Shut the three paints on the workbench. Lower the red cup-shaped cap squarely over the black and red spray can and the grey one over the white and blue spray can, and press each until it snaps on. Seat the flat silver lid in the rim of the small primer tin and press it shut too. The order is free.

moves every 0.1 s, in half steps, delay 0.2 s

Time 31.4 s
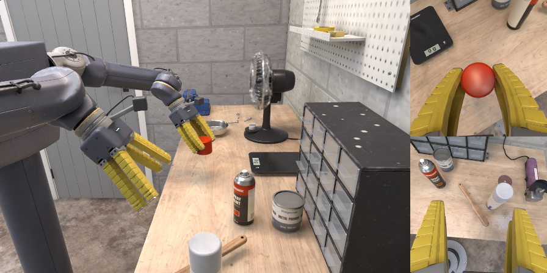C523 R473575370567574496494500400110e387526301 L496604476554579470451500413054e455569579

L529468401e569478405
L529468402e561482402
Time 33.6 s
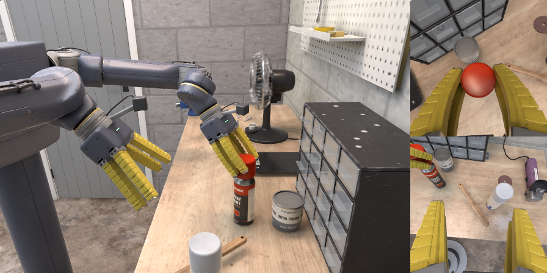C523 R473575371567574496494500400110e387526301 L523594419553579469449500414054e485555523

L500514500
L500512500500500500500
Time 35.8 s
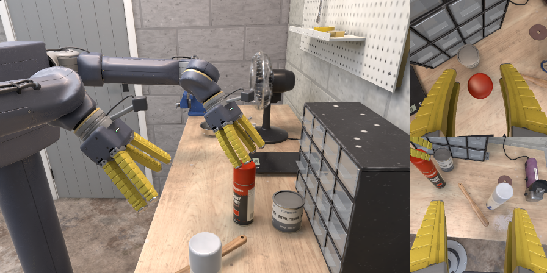C523 R473575370567574496494500400110e387526301 L526585417553579469449500414075e486550520

L500514500500500500460
L500518500500500500461
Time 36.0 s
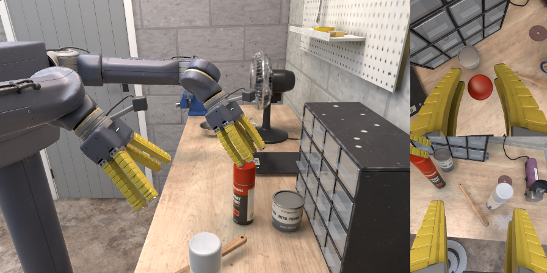C523 R473575371567574496494500400110e387526301 L526585417553579469449500414052e486550520

L501522502
L501524502
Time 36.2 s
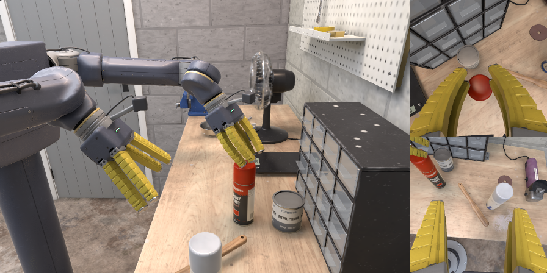C523 R473575370567574496494500400110e387526301 L526586416553579469449500414038e486551520

L500526500
L500540500
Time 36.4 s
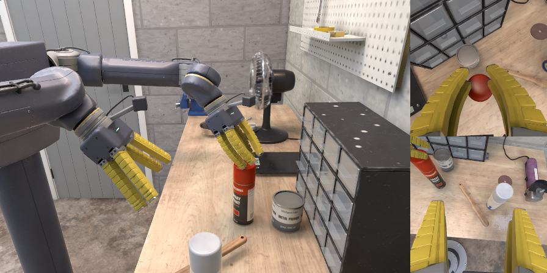C523 R473575370567574496494500400110e387526301 L526588417553579469449500414026e486552520

L500548500
L499552503
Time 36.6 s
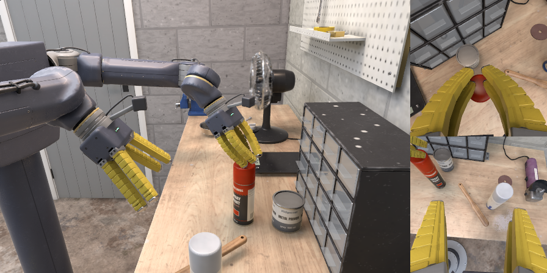C523 R473575371567574496494500400110e387526301 L526588417553578468449500414013e486552521

L497554504
L497554504
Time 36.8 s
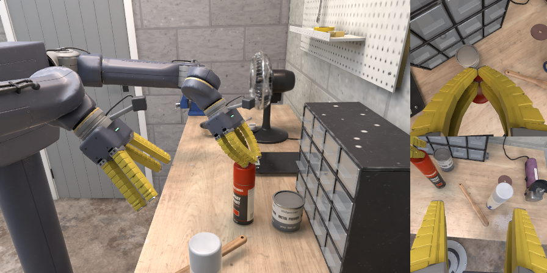C523 R473574370567574496494500400110e387526301 L526589416554578468449500414000e485553521

hold
hold
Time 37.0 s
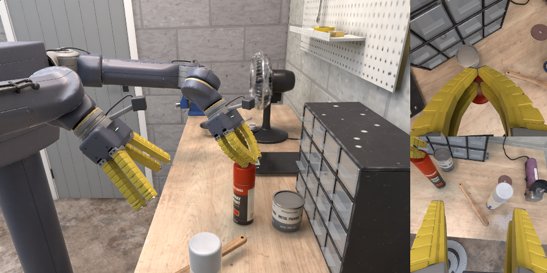C523 R473574370567574496494500400110e387526301 L526589416554578468449500414000e485554521

L497532504
L497508504502500504510
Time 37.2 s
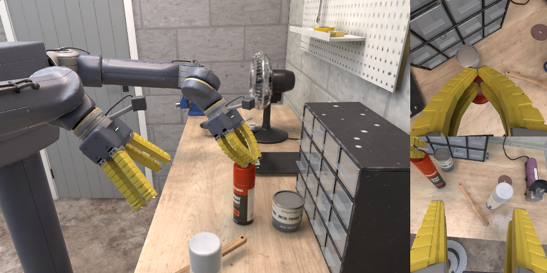C523 R473574370567574496494500400110e387526301 L526589416554578468449500414000e485554521

L494474505
L488442508500500500523
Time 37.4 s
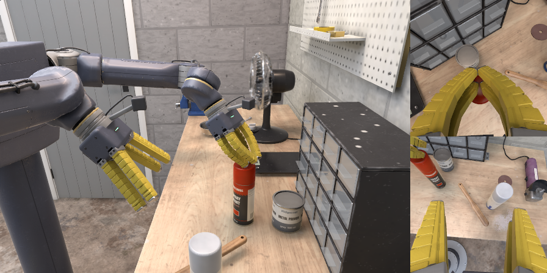C523 R473574370567574496494500400110e387526301 L526589416554578468449500414000e485553520

L472432516
L453448526499500498535
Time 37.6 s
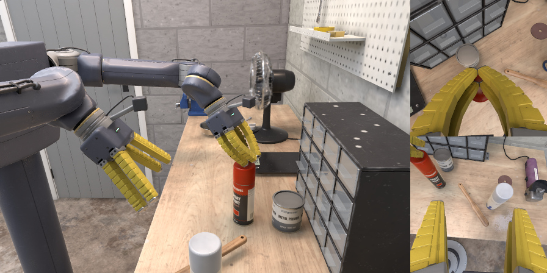C523 R473575370567574496494500400110e387526301 L526588417552579468449500414000e486552521

L443468533499500498500
L442476536499500498530
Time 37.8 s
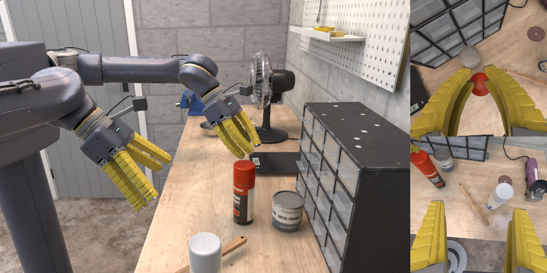C523 R473575371567574496494500400110e387526301 L524581418553579468449500414022e486547522

L441478534
L441478534500500500533
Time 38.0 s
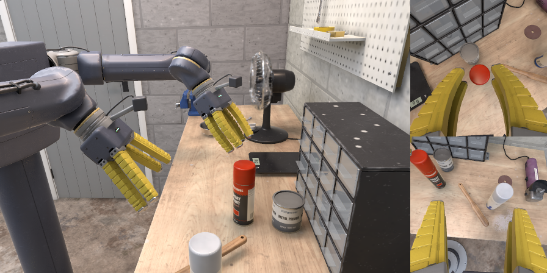C523 R473575370567574496494500400110e387527301 L517576422554578468449500414051e485544526

L441480534500500500500
L444480535499500498529
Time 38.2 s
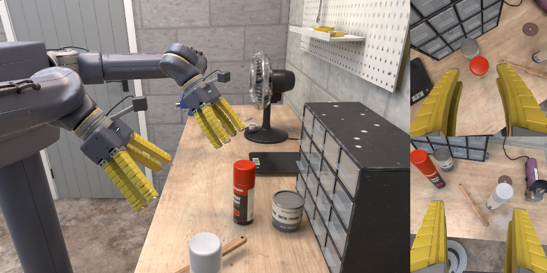C523 R473575370567574496494500400110e386527301 L511574426554577467449500414072e485543530

L448480530
L456484524
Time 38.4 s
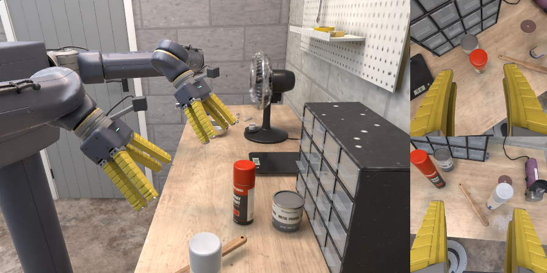C523 R473575370567574496494500400110e386527301 L505572429555577467449500414093e484541533

L474490515
hold
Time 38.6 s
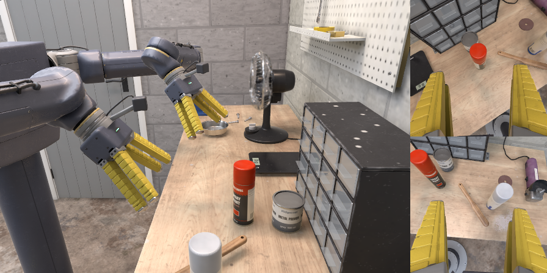C523 R473575371567574496494500400110e386527301 L499570433555576467449500414110e483539536

hold
hold
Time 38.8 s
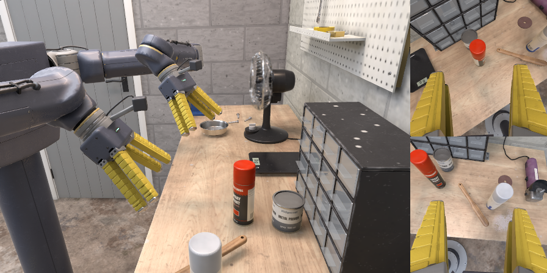C523 R473575370567574496494500400110e386527301 L496569434555576467449500414110e483538537

hold
hold
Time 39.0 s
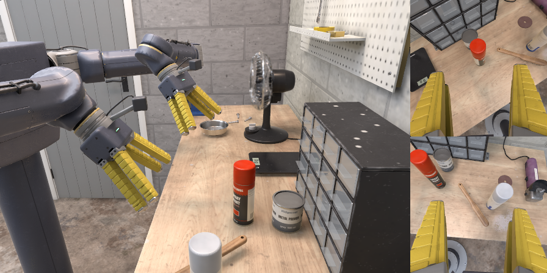C523 R473575370567574496494500400110e387527301 L496568435555577467449500414110e483538537

hold
hold
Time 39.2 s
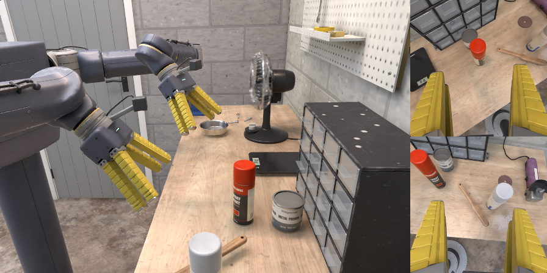C523 R473575370567574496494500400110e387527301 L496568435555577467449500414110e483538537

hold
hold
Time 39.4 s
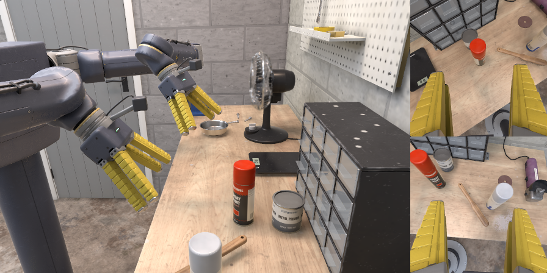C523 R473575370567574496494500400110e387526301 L496568435555577467449500414110e483538537

hold
hold
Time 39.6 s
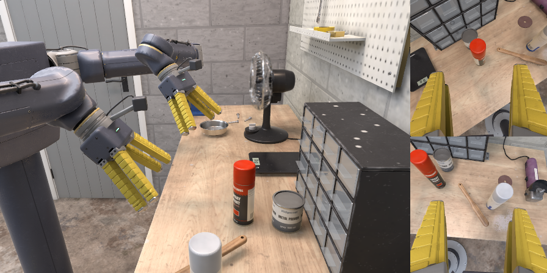C523 R473575370567574496494500400110e387526301 L496568435555577467449500414110e483538537

hold
hold
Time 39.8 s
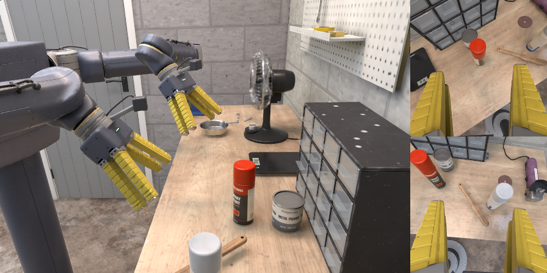C523 R473575370567574496494500400110e387526301 L496568435555577467449500414110e483538537

done
